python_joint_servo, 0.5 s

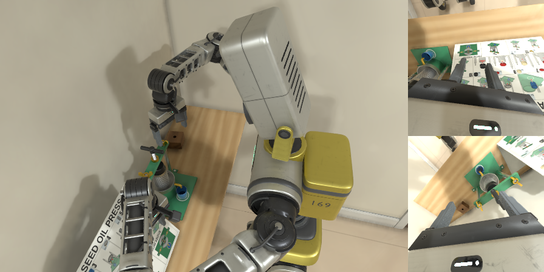R joints 108 34 -87 106 -72 98 -77, 392 -102 343, 1 0 -100, 48 87 1, 100. L joints 102 53 -97 122 97 -88 48, 363 186 241, 0 0 -100, 35 94 -1, 44. Torso joints 467. Base. Camera 79 511 1049, 21 -64 -74, -97 -24 -7
right.servo_j([1.889, 0.588, -1.510, 1.854, -1.256, 1.716, -1.338])
right.gripper.move(0.100)
left.servo_j([1.777, 0.926, -1.699, 2.138, 1.700, -1.533, 0.841])
left.gripper.move(0.044)
torso.move(0.467)
base.move(0.000, 0.000, 0.000)

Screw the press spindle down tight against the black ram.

right.servo_j([1.905, 0.840, -1.492, 2.293, -1.185, 1.669, -1.156])
right.gripper.move(0.110)
left.servo_j([1.776, 0.926, -1.700, 2.136, 1.698, -1.532, 0.839])
